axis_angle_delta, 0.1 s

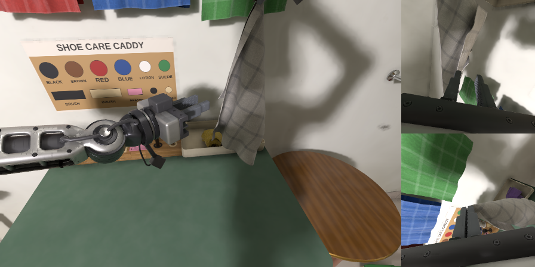R 519 -193 1257, 86 -4 -50, -41 -62 -66, 2. L 511 -78 1056, 53 -85 0, 85 53 0, 28. Base. Head -10 37. Camera 126 -15 1264, 79 -14 -60, -17 -98 0

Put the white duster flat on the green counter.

right position: 0.0 0.0 0.0; rotation: 0.95 -0.21 -0.22 0.1; gripper: 0.0
left position: 0.2 -1.1 -0.4; rotation: 0.00 0.00 1.00 0.5
base: 0.0 0.0 0.0
